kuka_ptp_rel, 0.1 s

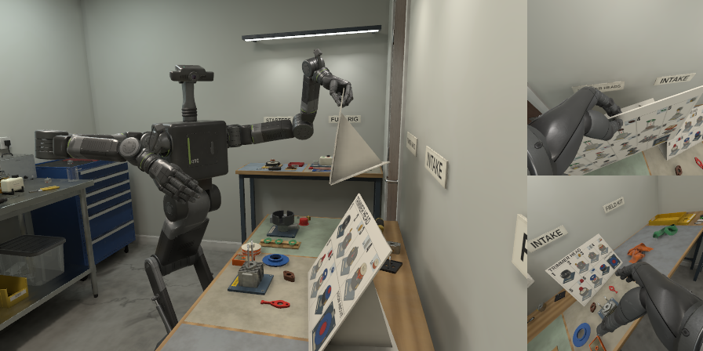R joints 12 97 -13 125 -118 28 -75, 458 -302 1181, 41 71 -57, 86 -50 0, 96, tips 15 -12 123, 21 106 124, 4 106 125, -13 107 122, -28 104 102. L joints 95 39 -38 82 55 -101 74, 571 272 1403, 35 -49 -79, -81 -58 0, 0, tips 17 -41 123, 24 -53 125, 9 -53 123, -10 -43 56, -22 -42 51. Torso joints 382. Base. Camera 1326 -881 1420, -70 69 -20, 71 71 -3

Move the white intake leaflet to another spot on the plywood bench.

R: PTP_REL {A1 -0.01, A2 -0.05, A3 0.07, A4 0.05, A5 -0.04, A6 0.10, A7 0.03}
SET_base({forward 6.2, left -11.0, turn_left -0.49})
